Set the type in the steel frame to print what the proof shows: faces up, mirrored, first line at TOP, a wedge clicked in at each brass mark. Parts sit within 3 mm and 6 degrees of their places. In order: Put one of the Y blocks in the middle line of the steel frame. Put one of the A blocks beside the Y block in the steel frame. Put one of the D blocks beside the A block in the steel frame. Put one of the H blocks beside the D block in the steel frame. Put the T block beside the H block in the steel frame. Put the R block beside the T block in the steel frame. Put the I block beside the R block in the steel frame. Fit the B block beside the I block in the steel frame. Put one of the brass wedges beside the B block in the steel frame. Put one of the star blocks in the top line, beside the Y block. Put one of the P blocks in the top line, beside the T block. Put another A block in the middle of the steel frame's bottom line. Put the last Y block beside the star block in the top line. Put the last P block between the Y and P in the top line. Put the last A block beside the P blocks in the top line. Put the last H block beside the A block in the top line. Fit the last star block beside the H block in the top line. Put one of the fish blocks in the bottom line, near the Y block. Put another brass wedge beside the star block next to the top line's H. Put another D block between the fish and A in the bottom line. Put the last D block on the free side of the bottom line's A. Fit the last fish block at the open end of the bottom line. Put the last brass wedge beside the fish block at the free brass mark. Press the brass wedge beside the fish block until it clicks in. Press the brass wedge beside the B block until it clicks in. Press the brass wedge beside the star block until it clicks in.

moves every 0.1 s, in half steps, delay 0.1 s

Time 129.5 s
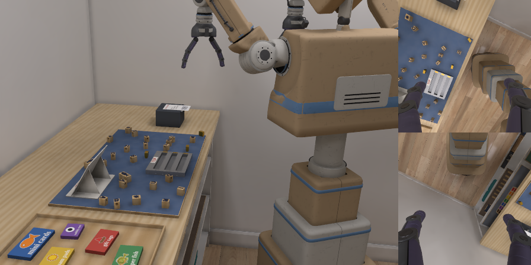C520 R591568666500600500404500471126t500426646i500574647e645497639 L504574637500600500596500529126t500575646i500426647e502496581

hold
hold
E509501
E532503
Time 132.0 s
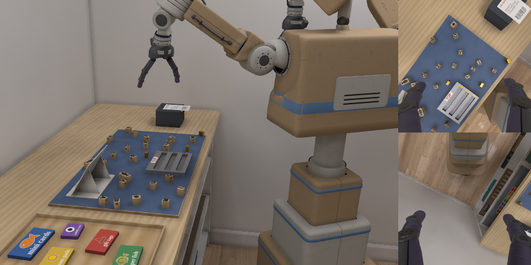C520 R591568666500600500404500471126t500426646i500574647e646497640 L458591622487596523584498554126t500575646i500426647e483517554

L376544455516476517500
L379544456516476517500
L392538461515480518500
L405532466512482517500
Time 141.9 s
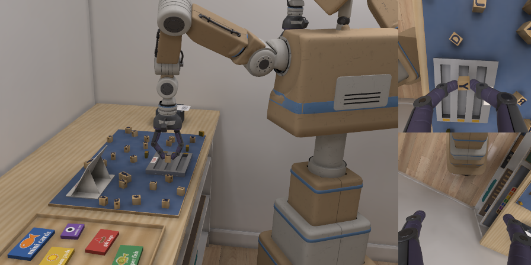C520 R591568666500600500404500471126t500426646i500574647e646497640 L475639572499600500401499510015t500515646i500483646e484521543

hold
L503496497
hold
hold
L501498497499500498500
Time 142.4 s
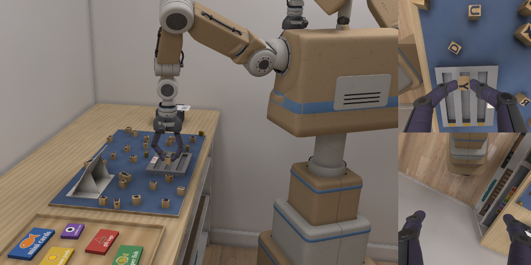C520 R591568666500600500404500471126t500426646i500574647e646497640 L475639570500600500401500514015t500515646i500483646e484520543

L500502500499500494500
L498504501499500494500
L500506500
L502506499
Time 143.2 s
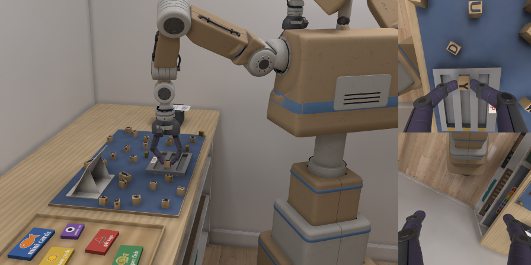C520 R591568666500600500404500471126t500426646i500574647e646497640 L475642570503600500401503514015t500515646i500483646e482524544

L502506499
L502506499
L504506498
L504506498
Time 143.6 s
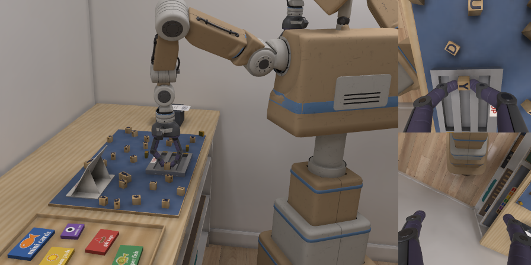C520 R591568666500600500404500471126t500426646i500574647e646497640 L475645571503600500401503514015t500515646i500483646e481525544

L502506499
L501506497
hold
L502498499
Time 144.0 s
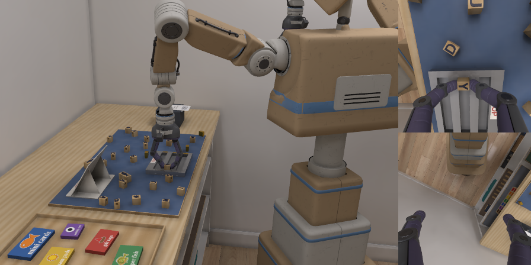C520 R591568666500600500404500471126t500426646i500574647e646497640 L475645571503600500401503514015t500514646i500483646e480526544

hold
L504498498
L504498498
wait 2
Lt500493497
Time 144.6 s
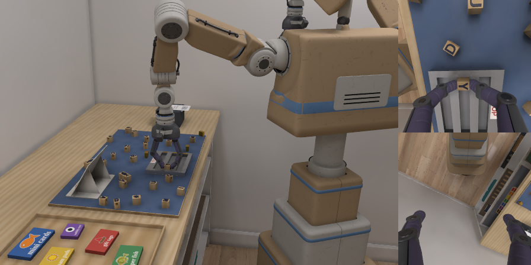C520 R591568666500600500404500471126t500426646i500574647e646497640 L475645571503600500401503514015t500514646i500483646e481526545

L504496498t500496499i500506498
Lt500501500i500499500
Lt500502500i500497500
Lt500504500i500496500
L502496499t500511500i500492500
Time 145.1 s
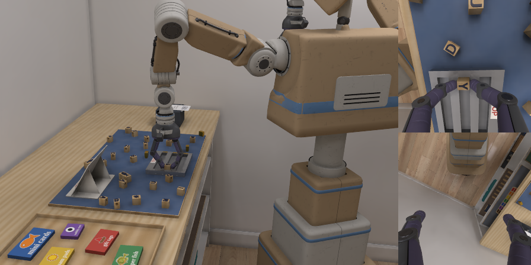C520 R591568666500600500404500471126t500426646i500574647e646497640 L475645571503600500401503514022t500517646i500479646e481526544

L504492498i500494500
L504480498t500506500i500497500
L502470499500498500500
L498466495500490500500
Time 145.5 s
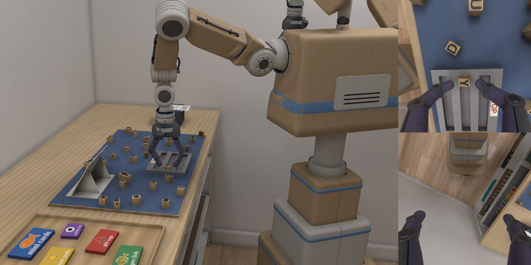C520 R591568666500600500404500471126t500426646i500574647e646497640 L475642571503600500401503513034t500526646i500475647e482523544

L491470491500476500500
L484480483500456500500
L476488476500436500500
L466492469500416500500
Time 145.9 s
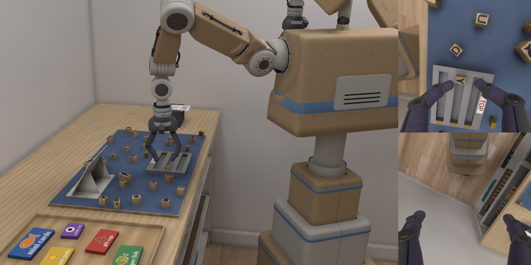C520 R591568666500600500404500471126t500426646i500574647e646497640 L470638566503600501404503472034t500525646i500475647e485520542

L463496466501406502500
L460498465499404503500
L460498465498404501500
L462502465498404501500
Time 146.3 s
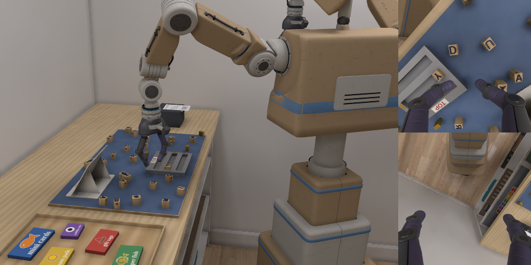C520 R591568666500600500404500471126t500426646i500574647e646497640 L461638559501600502447502415034t500525646i500475647e486521538

L462506465498402501500
L460508465498400501500
L460508465499402503500
L462508465498402501500
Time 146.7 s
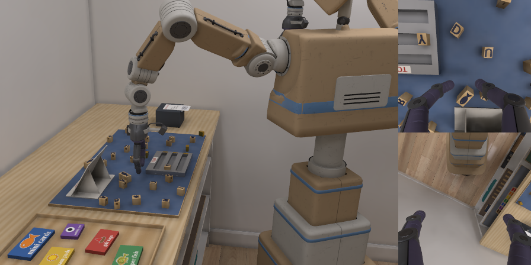C520 R591568666500600500404500471126t500426646i500574647e646497640 L452640552500600502511502401034t500525646i500475647e485526535

L463508466498404501500
L466506469498414501500
L470502472498424501500
L481498482498448501500
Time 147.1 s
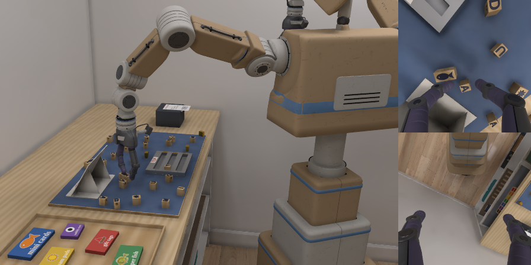C520 R591568666500600500404500471126t500426646i500574647e646497640 L444642545500600500573500432034t500525646i500475647e484532533

L491498489500468500500
L497498493501486502500
hold
hold
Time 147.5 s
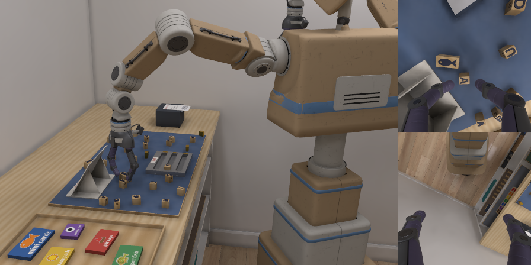C520 R591568666500600500404500471126t500426646i500574647e646497640 L443642544499600500580501440034t500525646i500475647e484533533

hold
L503510501499498498500t500495500i500505500
L502524499
L502522499t500495500i500505500
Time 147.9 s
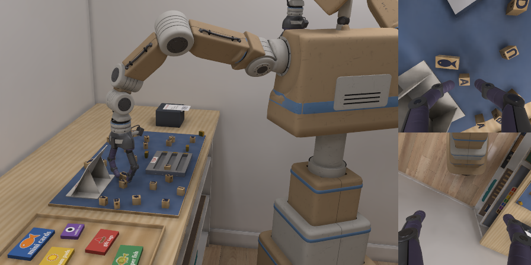C520 R591568666500600500404500471126t500426646i500574647e646497640 L443645544501600500580500440027t500522646i500478647e482535534

L502512499498500501500t500495500i500505500
Lt500495500i500505500
L504498498t500495500i500505500
Lt500495500i500505500
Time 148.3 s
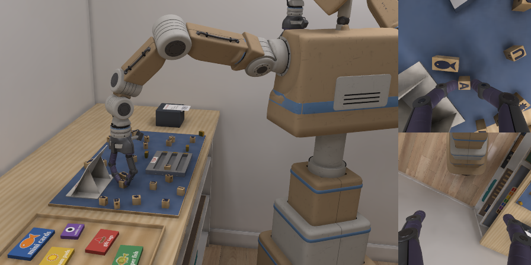C520 R591568666500600500404500471126t500426646i500574647e646497640 L443647544500600499580499441018t500517646i500482647e482536534

L502496499t500498499i500503499
L502488499t500495498i500508497
L503478501500502500500t500492496i500513494
L508468503500510500500t500491496
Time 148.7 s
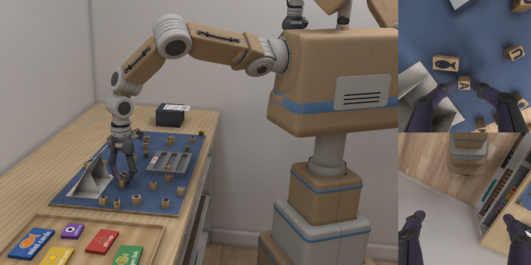C520 R591568666500600500404500471126t500426646i500574647e646497640 L442645545500600499580499440016t500516646i500484646e482535534

L514464507500524500500t500490496i500513495
L523468516500546500500
L532474527502566499500t500491497
L538482535502582499500
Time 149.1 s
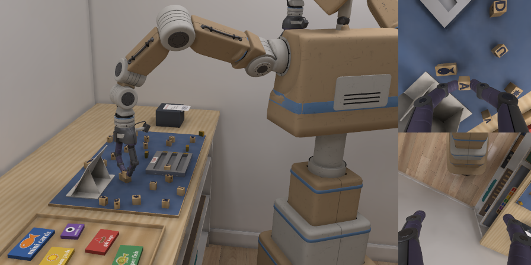C520 R591568666501600500404500471126t500426646i500574647e646497640 L447639548500600499556499417015t500515646i500484646e485528534

L543490536500592500500
L546494538500598500500
L546496538500598500500
L546498538501598497500
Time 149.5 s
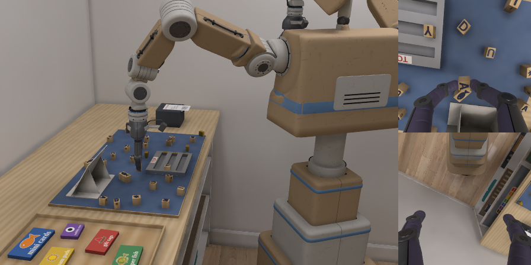C520 R591568666501600500404500471126t500426646i500574647e646497640 L456638557499600499486499401015t500516646i500484646e486523537

L546498538501600497500
L546500538500598500500
L546500538500598500500
L546500538502596499500
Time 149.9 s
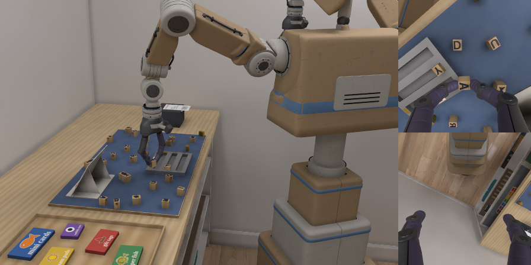C520 R591568666501600500404500471126t500426646i500574647e646497640 L466638566499600499422499437015t500516646i500484646e485521541

L546500538502598499500e492508510
L542498534502588499500
L535498528500574500500
L527498521500554500500
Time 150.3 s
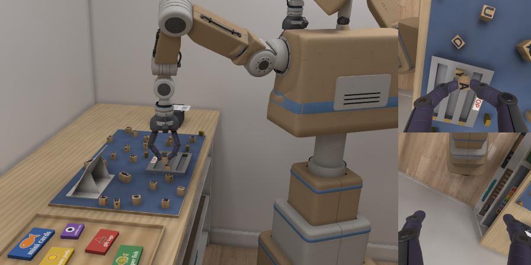C520 R591568666500600500404500471126t500426646i500574647e646497640 L475639574500600500400500504015t500516646i500484646e483522543

L517498512500534500500
L509498505500516500500
hold
hold
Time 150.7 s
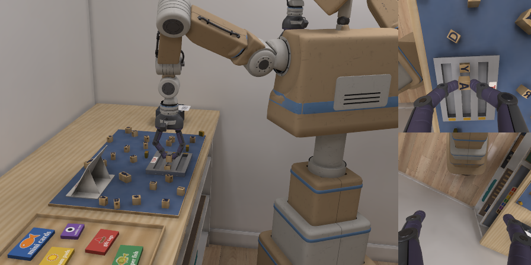C520 R591568666500600500404500471126t500426646i500574647e646497640 L476639575500600500401500515015t500516646i500484646e482523544

hold
hold
L501496497
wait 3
L501498497
L498502496
L498504496
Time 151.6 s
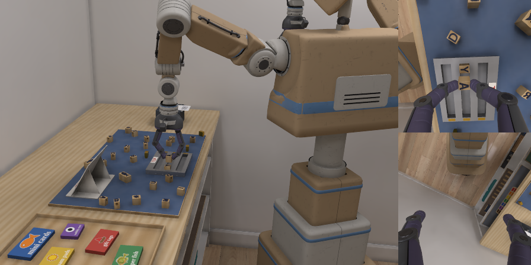C520 R591568666500600500404500471126t500426646i500574647e646497640 L476639575500600500401500515015t500516646i500484646e482523544

L501506497
L504506498
L504506498
L502506499
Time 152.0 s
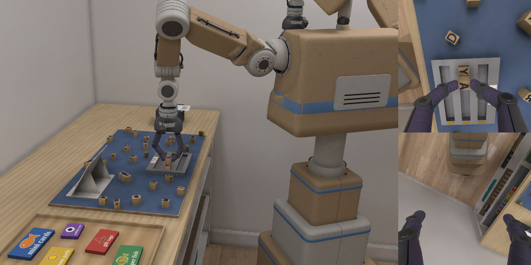C520 R591568666500600500404500471126t500426646i500574647e646497640 L476641575500600500401500514015t500516646i500484646e481525544

L502506499
L502506499
L502506499501502502500
L504506498
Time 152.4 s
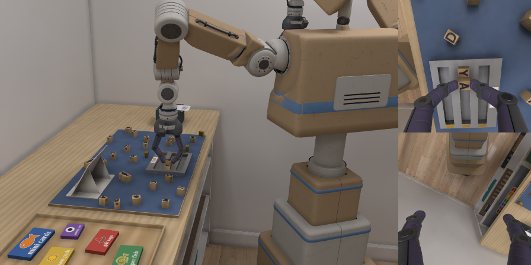C520 R591568666500600500404500471126t500426646i500574647e646497640 L476644575499600500401499515015t500516646i500484646e481526545

L504508498
L502508499
L502506499
L501504497
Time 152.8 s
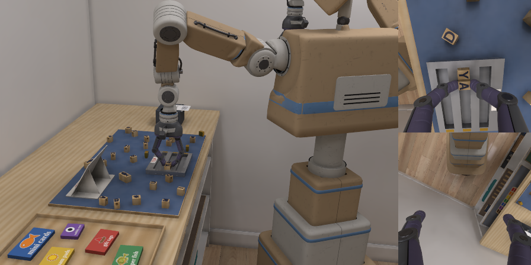C520 R591568666500600500404500471126t500426646i500574647e646497640 L476646575499600500401499515015t500515646i500484646e480528545

hold
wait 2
L502498499t500495498i500506498
Lt500501500i500501500
Lt500502500i500498500
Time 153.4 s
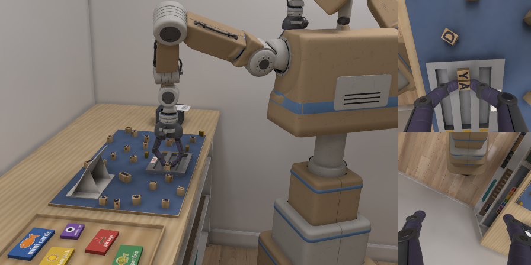C520 R591568666500600500404500471126t500426646i500574647e645497640 L476646575499600500401499515015t500515646i500483646e480528545

Lt500504500i500496500
L503496497t500509500i500491500
L503494497t500510500i500490500
L502482499i500493500
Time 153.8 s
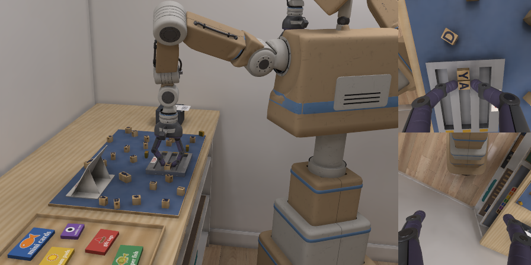C520 R591568666500600500404500471126t500426646i500574647e646497640 L476645575499600500401499515031t500524646i500476646e480528545

L501470502500498500500t500502500i500498500
L493466503500490500500i500501500
L482468508500476500500
L462478517500456500500
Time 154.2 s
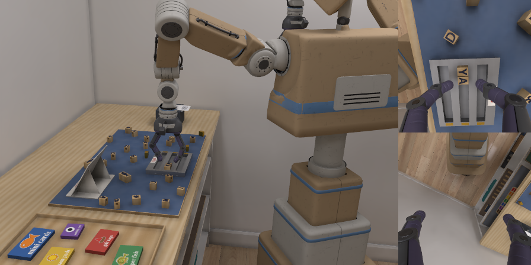C520 R591568666500600500404500471126t500426646i500574647e646497640 L473639576499600500400499506035t500526646i500474646e482524544

L439488526500436500500
L423494533499418498500
L414498537500408500500
L413502540501406502500
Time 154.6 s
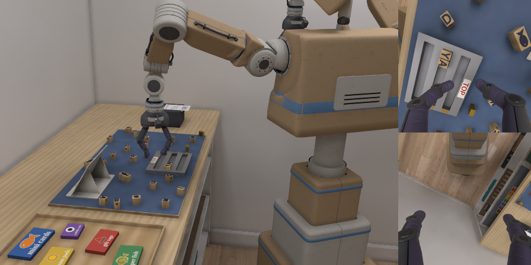C520 R591568666500600500404500471126t500426646i500574647e646497640 L459638582500600500409500458035t500526646i500475646e478531547

L416506538501408502500
L445506523500436500500
L476502509498468501500
L487498506499482503500
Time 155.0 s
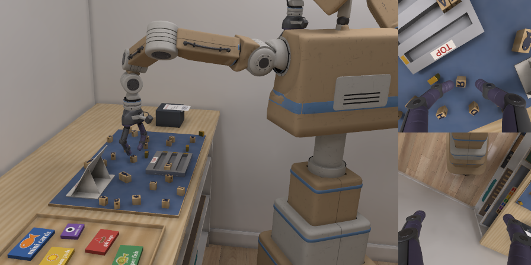C520 R591568666500600500404500471126t500426646i500574647e646497640 L444640589501600500446501416034t500526646i500475646e474543552

L489498505501484502500
L486500504501486502500
L486500504499484503500
L486500504499484503500
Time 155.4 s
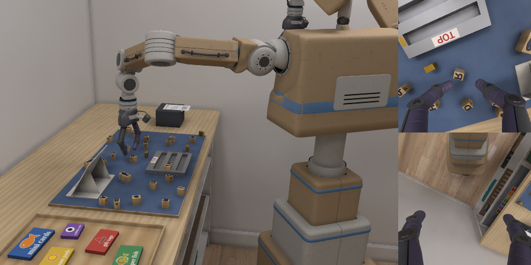C520 R591568666500600500404500471126t500426646i500574647e646497640 L440640591500600500459500409034t500526646i500475646e472550553

L490500502500484500500
Re492504497 L494502501500484500500e500538513
L493500503500484500500
L488500508501484502500e494508525
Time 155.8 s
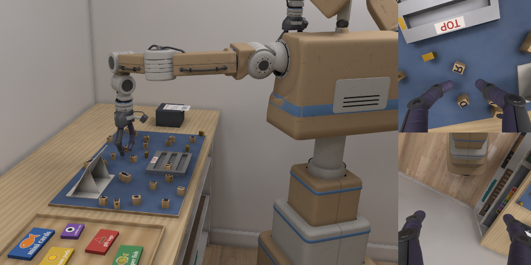C520 R591567666500600500404500471126t500426646i500574647e646497640 L437640592500600501470501405034t500526646i500475646e472558555

L490506507498482501500e494508529
L478500510498472501500e496504539
L471500513500466500500e497508552
L465498516501464502500e499504560
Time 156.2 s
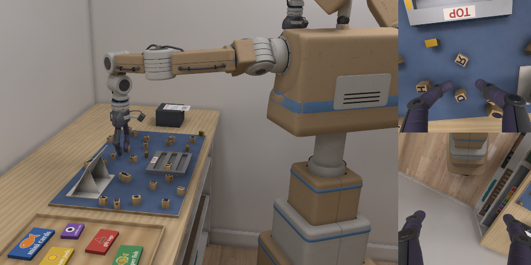C520 R591568666500600500404500471126t500426646i500574647e646497640 L433642594501600500486500401034t500526646i500475646e471559563

L468498512501464502500
L475496512501470502500
L484496507499478503500
L495496502
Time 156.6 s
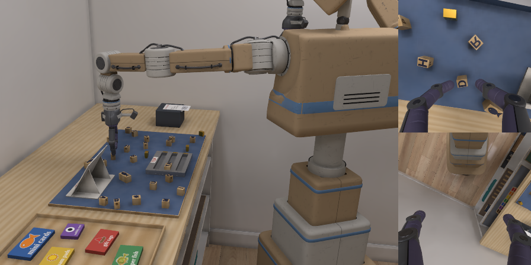C520 R591568666500600500404500471126t500426646i500574647e646497640 L426642597501600501510501401034t500526646i500475646e472560576

L502496499
hold
hold
hold
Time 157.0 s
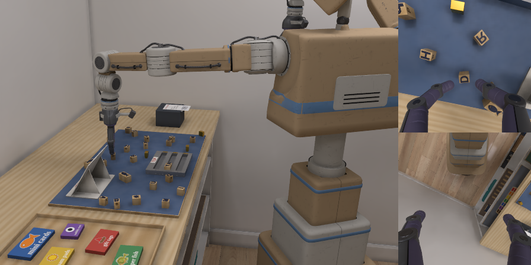C520 R591568666500600500404500471126t500426646i500574647e646497640 L425642597500600500513500401034t500526646i500475646e472560577

L508510498500494500500t500497500i500503500
L511524499497490499500t500495500i500504500e505510515
L511520499e504508514
L508508498500498500500t500495500i500504500
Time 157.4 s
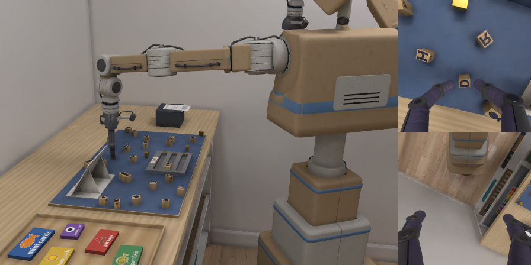C520 R591568666500600500404500471126t500426646i500574647e646497640 L425646598501600499517499402027t500522646i500478646e472561578

L505502498t500496500i500504500
Lt500496500
Lt500496500i500504500
L508494498t500496500i500504500
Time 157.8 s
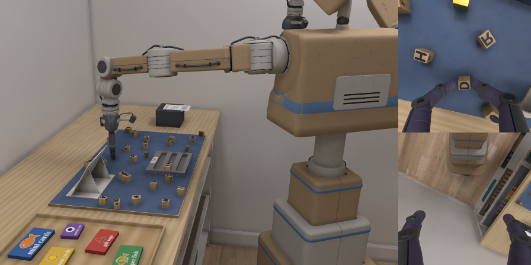C520 R591568666500600500404500471126t500426646i500574647e646497640 L425647597501600499518499402019t500517646i500482646e472562579

L508486498t500495500
L509478496t500498499i500503499
L517468494500510500500t500495498i500508497
L529464491500524500500t500493496i500513495
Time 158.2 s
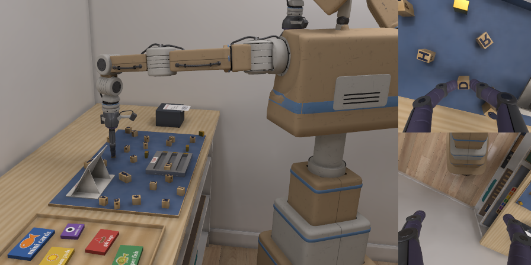C520 R591568666500600500404500471126t500426646i500574647e646497640 L426643597500600499515499401017t500516646i500482646e471559574

L546468481500544500500
L564474475502564499500t500492497i500513496
L582482472502580499500
L593488468500592500500i500512496
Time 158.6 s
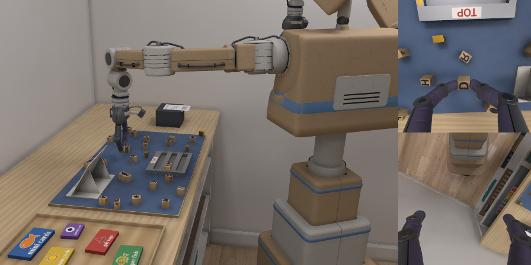C520 R591568666501600500404500471126t500426646i500574647e646497640 L439638593499600500470499405015t500515646i500484646e472555554

L598496464499598498500
L597500467500600496500
L599502466500602496500e521464451
L596502465499600498500e520454462
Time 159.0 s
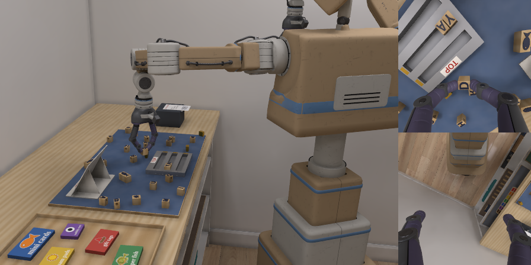C520 R591568666501600500404500471126t500426646i500574647e646497640 L459638586498600500413498451015t500515646i500484646e477549539

L587500469499590498500
L576500474500578496500
L554500480500556496500
L534498487501534497500
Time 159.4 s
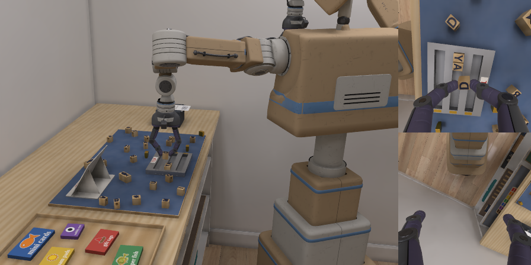C520 R591568666500600500404500471126t500426646i500574647e646497640 L475639580499600500400499507015t500515646i500484646e480543534

L517498494501516497500
L508498498
hold
L504496498500500500500
hold
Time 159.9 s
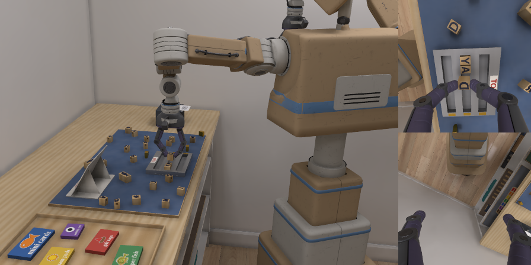C520 R591568666500600500404500471126t500426646i500574647e646497640 L477639579500600500401500514015t500515646i500484646e481543533

L502498499
L497500499498498496500
L496502500499498494500
L496504502500500496500
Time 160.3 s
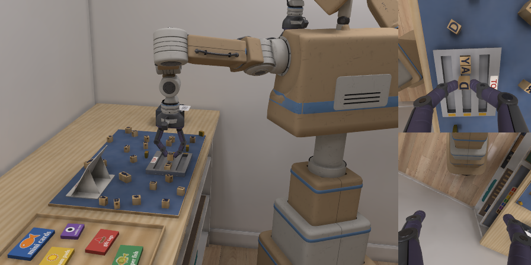C520 R591568666500600500404500471126t500426646i500574647e646497640 L477639579502600500401502513015t500515646i500484646e480543533

L500506500
L503506497
L503506497
L502506499
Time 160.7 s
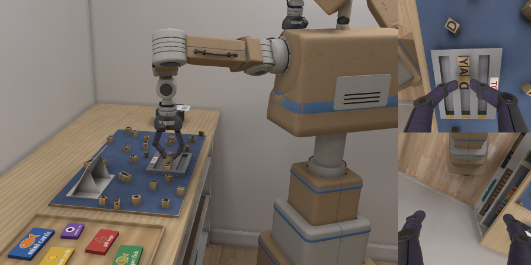C520 R591568666500600500404500471126t500426646i500574647e646497640 L476641579503600499401503514015t500515646i500484646e480544534

L502506499
L502506499
L502506499
L504506498
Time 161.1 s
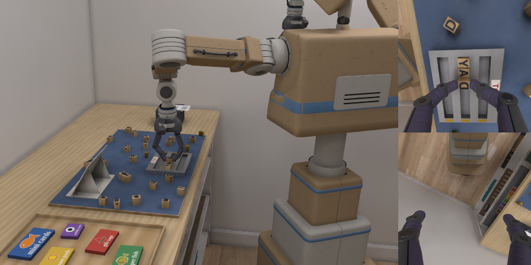C520 R591568666500600500404500471126t500426646i500574647e646497640 L476643579503600499401503514015t500515646i500484646e479544535

L504506498
L502506499
L502506499
hold
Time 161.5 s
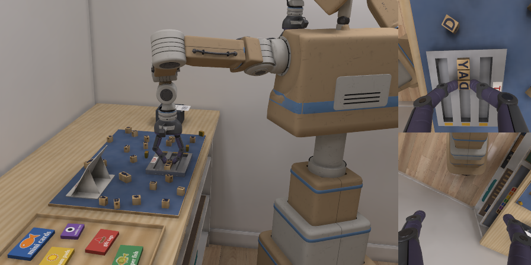C520 R591568666500600500404500471126t500426646i500574647e646497640 L476645579503600499401503514015t500515646i500484646e479545536

hold
Lt500495499i500507498
L502498499t500499500i500501500
Lt500502500i500498500
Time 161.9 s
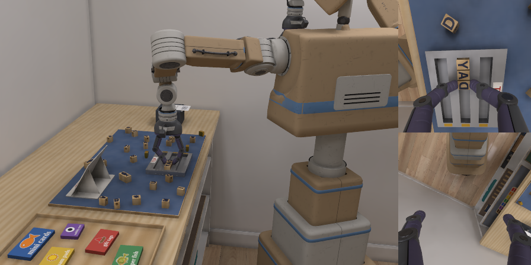C520 R591568666500600500404500471126t500426646i500574647e645497640 L476645579503600500401503514016t500515646i500483647e479545536

Lt500504500i500496500
L504496498t500510500i500493499
L504494498t500512501i500492500
L502482499i500496500
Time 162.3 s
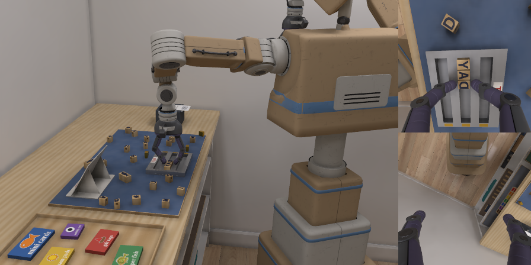C520 R591568666500600500404500471126t500426646i500574647e646497640 L476645579503600499401503514030t500523646i500476646e479545536

L501468502t500503500
L503466512t500499500
L502470528
L498480554500498500500
